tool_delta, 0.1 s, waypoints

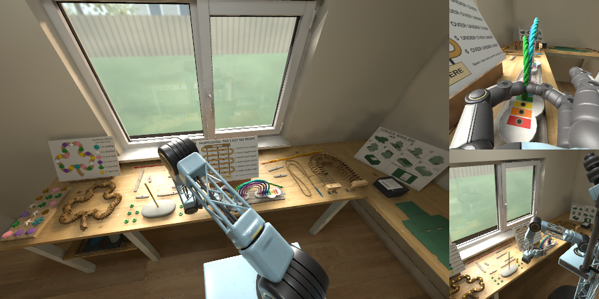R 61 841 551, 95 6 31, 31 0 -95, 0, tips 0 -10 158, 30 97 176, 0 14 160, -30 97 175. Base. Camera 906, 0 64 76, 100 0 0

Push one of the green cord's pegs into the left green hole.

R494500500500501500499t500503498i500512493m500495497r500513493 B500500501
